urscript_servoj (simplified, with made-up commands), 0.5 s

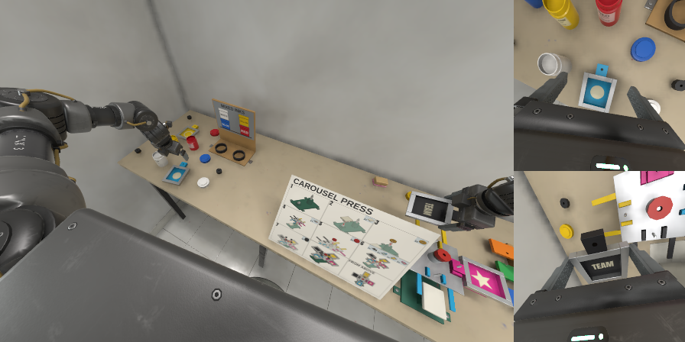R joints 101 59 -119 95 -59 -8 46, 564 -480 200, 29 -6 -96, -94 17 -29, 99. L joints 91 65 -121 85 -48 -15 -68, 531 599 124, 29 21 -93, 8 -98 -20, 110. Torso joints 888. Base. Head 20 52. Camera 123 26 727, 58 21 -79, 34 -94 0
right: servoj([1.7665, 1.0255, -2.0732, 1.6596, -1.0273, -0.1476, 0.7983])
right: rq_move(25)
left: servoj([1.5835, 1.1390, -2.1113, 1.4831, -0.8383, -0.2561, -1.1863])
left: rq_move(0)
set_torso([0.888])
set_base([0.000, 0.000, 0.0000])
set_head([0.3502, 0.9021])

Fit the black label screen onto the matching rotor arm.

right: servoj([1.6362, 1.0767, -2.0820, 1.6478, -0.8862, 0.0972, 0.7316])
right: rq_move(47)
left: servoj([1.5836, 1.1400, -2.1114, 1.4833, -0.8378, -0.2558, -1.1871])
set_base([0.000, 0.000, 0.0001])
set_head([0.3476, 0.9022])
